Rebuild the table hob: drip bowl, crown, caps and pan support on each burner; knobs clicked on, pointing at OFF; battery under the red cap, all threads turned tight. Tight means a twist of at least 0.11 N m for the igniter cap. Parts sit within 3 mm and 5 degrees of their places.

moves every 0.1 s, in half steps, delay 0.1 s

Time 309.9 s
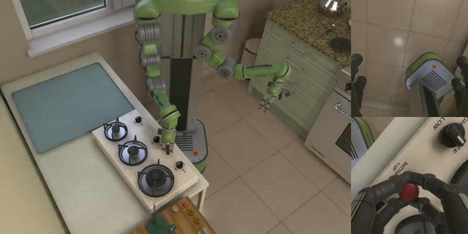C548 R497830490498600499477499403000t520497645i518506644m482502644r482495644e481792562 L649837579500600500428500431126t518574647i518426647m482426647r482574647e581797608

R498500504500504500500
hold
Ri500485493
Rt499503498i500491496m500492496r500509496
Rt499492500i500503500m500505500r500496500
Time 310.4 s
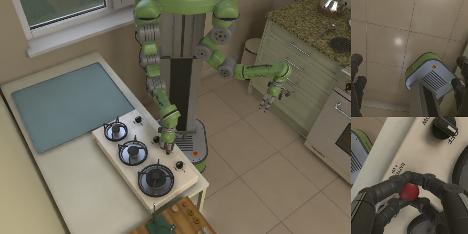C548 R497830491497600499466498406000t520497645i518506644m482502644r482495644e481793562 L649837579500600500428500431126t518574647i518426647m482426647r482574647e581797608

Rt499485502i500511502m500515502r500487502
Rt499485502i500512502m500516502r500486502
Rt499487503i500513503m500517503r500485503
Rt499495501m500510501r500493501
Rt499500500i500502500m500502500r500499500
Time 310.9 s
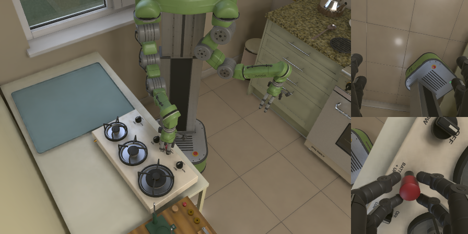C548 R497831491497600499466498406023t519480647i518519647m482519647r482481647e481793562 L649837579500600500428500431126t518574647i518426647m482426647r482574647e581797608

Ri500499500m500498500
R497500501502500496500t500502500i500498500
R499500502503494495500
R499500502502456496500
R497500501499416497500
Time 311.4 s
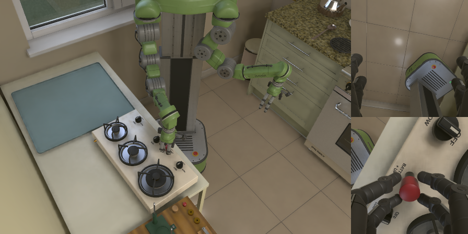C548 R497831491499600500471500404021t518482647i518519647m482519647r482481647e480792562 L649837579500600500428500431126t518574647i518426647m482426647r482574647e581797608

R496498503499396497500
R498498504500392500500
R499498502500392500500
R499500502500392500500
R497500501500392500500
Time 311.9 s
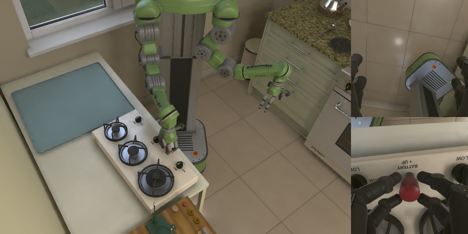C548 R497831491500600500562500421021t518482647i518519647m482519647r482481647e480789563 L649837579500600500428500431126t518574647i518426647m482426647r482574647e581797608

R499498502500392500500
R498498504500392500500
R498500504500392500500
R497500501500392500500
R497498501500392500500
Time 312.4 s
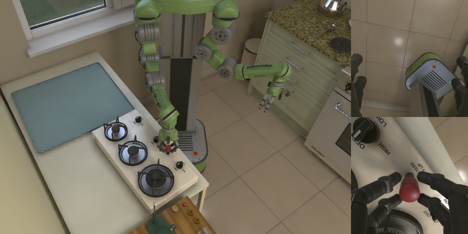C548 R497831491500600500600500509021t518482647i518519647m482519647r482481647e480785564 L649837579500600500428500431126t518574647i518426647m482426647r482574647e581797608

R499498502500392500500
R499498502498392499500
R499500502500392500500
R496500503500392500500
R499498502500392500500
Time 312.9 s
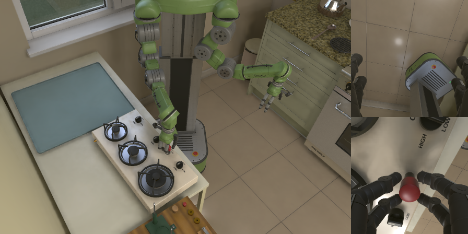C548 R497831491500600500546500589021t518482647i518519647m482519647r482481647e480781565 L649837579500600500428500431126t518574647i518426647m482426647r482574647e581797608

R497498501500392500500
R499498502500392500500
R498498504499392497500
R498498504501392498500
R496498503500392500500
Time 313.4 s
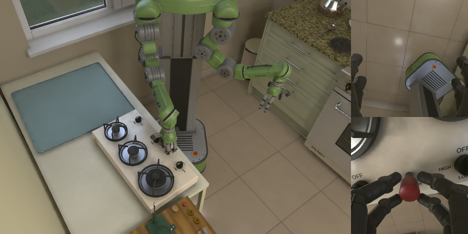C548 R497831491500600500451500587021t518482647i518519647m482519647r482481647e479776565 L649837579500600500428500431126t518574647i518426647m482426647r482574647e581797608

R497498501498392499500e500498500
R499500502498392499500
R499500502500392500500e501504498 Le500498500
R499498502500400500500
R499500502500436500500
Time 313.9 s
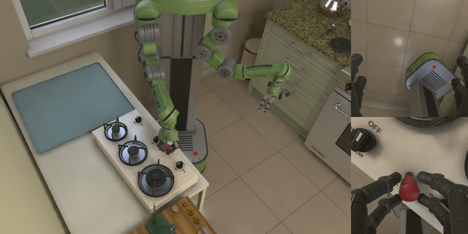C548 R497831491500600500400500507021t518482647i518519647m482519647r482481647e479774566 L649837579500600500428500431126t518574647i518426647m482426647r482574647e581797608

R499498502500476500500
hold
hold
Rt500504500i500497500m500496500r500503500
Rt500506500i500494500m500494500r500505500
Rt500506500m500494500r500505500
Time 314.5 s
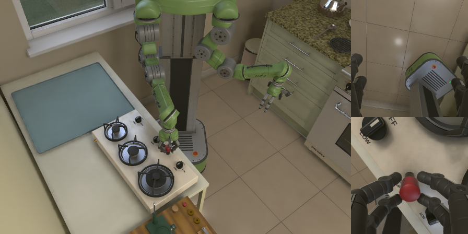C548 R497831491500600500401500487019t518483647i518518647m482518647r482481647e480774565 L649837579500600500428500431126t518574647i518426647m482426647r482574647e581797608

Rt500506500i500494500m500494500r500505500
Rt500506500i500494500m500494500r500505500
Rt500501500i500494500m500494500r500505500
Rt500500499i500499499m500499499r500505500
Rt500502499i500497499m500497499r500501500
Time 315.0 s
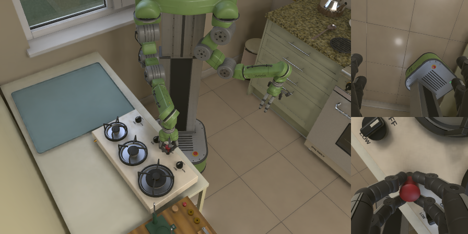C548 R497831491500600500401500488005t518490648i518511648m482511648r482489647e480774565 L649837579500600500428500431126t518574647i518426647m482426647r482574647e581797608

Rt500509497i500490496m500489496r500508497
Rt500514495i500482492m500482492r500515493
R496498503498506499500t500516493i500478489m500478489r500520490
R498498504498544499500
R499498502500584500500m500481490
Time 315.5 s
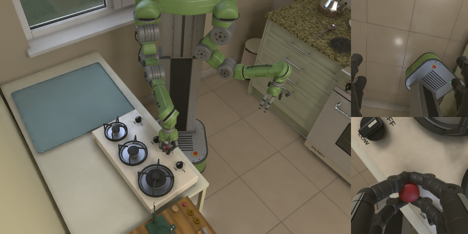C548 R497831491500600500400500493000t519494646i518507646m482505645r482494645e479774566 L649837579500600500428500431126t518574647i518426647m482426647r482574647e581797608

R499496502500604500500
R499496502500608500500
R499496502500608500500
R499496502500610500500
R497496501500608500500
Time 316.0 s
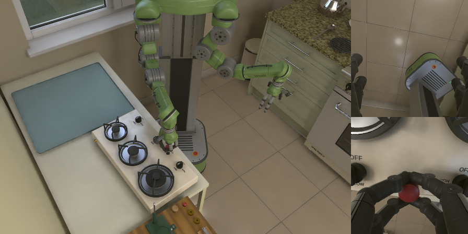C548 R497831491500600500437500577000t519495646i518507646m482504645r482495645e479779565 L649837579500600500428500431126t518574647i518426647m482426647r482574647e581797608

R497496501500608500500
R497496501500608500500
R497496501500608500500
R497496501500608500500
R497496501500608500500
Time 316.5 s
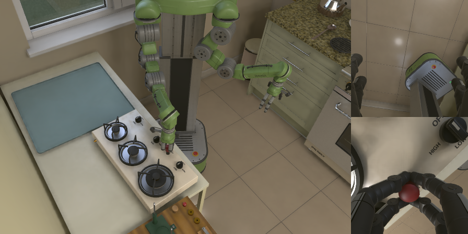C548 R497831491500600500530500595000t519495646i518507646m482504645r482495645e480785564 L649837579500600500428500431126t518574647i518426647m482426647r482574647e581797608

R497494501500608500500
R497494501500608500500
R496494503500608500500
R496494503498610499500
R496494503498610499500
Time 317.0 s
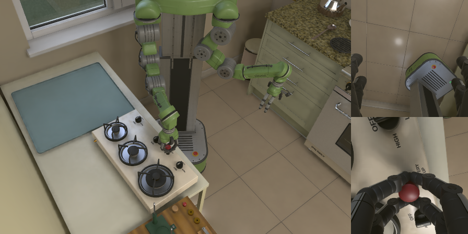C548 R497831491500600500596500526000t519495646i518507646m482504645r482495645e480790563 L649837579500600500428500431126t518574647i518426647m482426647r482574647e581797608

R496494503500608500500e500500496
R496494503500608500500e500488500 Le503506499
R498494504500608500500
R498494504500608500500e500502496
R498494504500608500500e501498498
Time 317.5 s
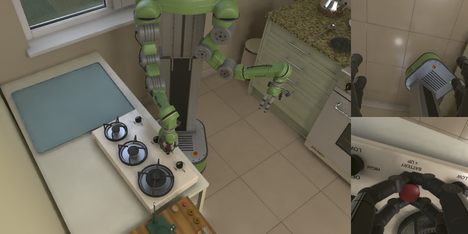C548 R497832491500600500574500433000t519496646i518506646m482504645r482495645e480791563 L649837579500600500428500431126t518574647i518426647m482426647r482574647e581798608

R498494504500608500500e501496498
R498494504500608500500e501496498
R498492504500608500500e501496498
R498492504498600499500e500500500
R498492504498564499500e500502500
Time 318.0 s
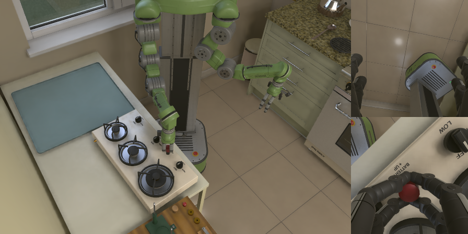C548 R497832491500600501485501401000t520496646i518506646m482504645r482495645e480791562 L649837579500600500428500431126t518574647i518426647m482426647r482574647e581798608

R498492504500524500500e501500498
Re502496496
hold
Rt499511494
Rt499505496i500488494m500491495r500509495
Rt499494500i500502499m500504500r500496500
Rt499487501i500511500m500514501r500488501
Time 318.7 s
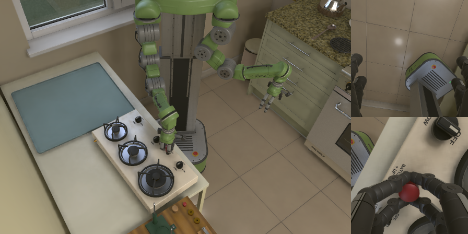C548 R497832491500600500466500406000t520495645i518507646m482504645r482494645e480792562 L649837579500600500428500431126t518574647i518426647m482426647r482574647e581798608

Rt499486501i500512500m500515501r500487501
Rt499488502i500512501m500514502r500488502
Rt499495501i500505501m500507501r500494501
Rt499500500m500501500r500499500
Rt500502500i500499500r500501500
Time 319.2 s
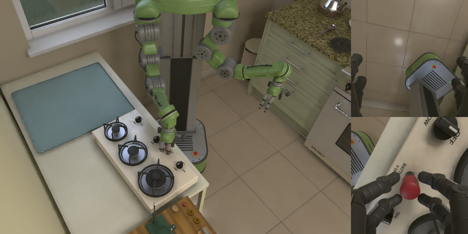C548 R497831491500600500466500406024t518480647i518520647m482520647r482480647e480791562 L649837579500600500428500431126t518574647i518426647m482426647r482574647e581798608

R499502502
R499504502500494500500m500499500
R498502504500456500500
R498500504500414500500
R499498502498394499500
